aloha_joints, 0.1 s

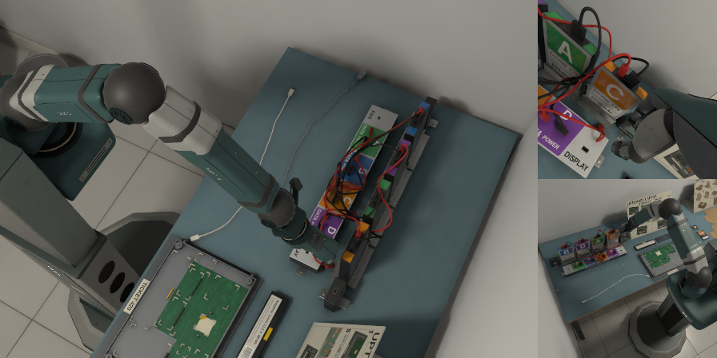R joints 83 53 94 8 7, 149 -587 127, 5 20 -98, 2 -98 -20, 12, tips 15 28 124, 15 67 126, 6 44 74. Torso joints 768. Base. Camera -261 -808 1431, 36 28 -89, 49 -87 -7
[1.452, 0.920, 1.636, 0.134, 0.120, 0.13, 0.015, 0.028, 0.124, 0.015, 0.067, 0.126, 0.006, 0.044, 0.074, 0.768, 0.000, 0.000, 0.000]

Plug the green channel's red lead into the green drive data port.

[1.421, 0.948, 1.719, -0.118, 0.165, 0.07, 0.015, 0.030, 0.124, 0.015, 0.064, 0.125, 0.006, 0.044, 0.074, 0.768, 0.000, 0.000, 0.000]
